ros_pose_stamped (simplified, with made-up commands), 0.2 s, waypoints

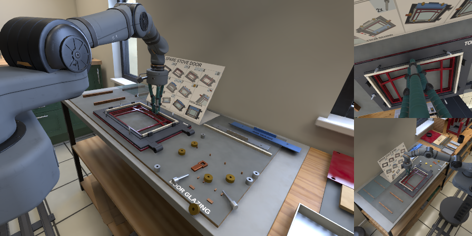R 647 288 43, -1 0 -100, 49 -87 -1, 14. Base. Camera 125 -335 385, 67 61 -43, 70 -72 7
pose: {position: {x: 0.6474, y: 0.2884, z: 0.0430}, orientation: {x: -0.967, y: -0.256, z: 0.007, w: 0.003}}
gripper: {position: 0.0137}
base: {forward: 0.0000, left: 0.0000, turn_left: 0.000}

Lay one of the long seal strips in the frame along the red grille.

pose: {position: {x: 0.6478, y: 0.2886, z: 0.0421}, orientation: {x: -0.967, y: -0.257, z: 0.001, w: -0.002}}
gripper: {position: 0.0273}
base: {forward: -0.0001, left: 0.0006, turn_left: 0.000}
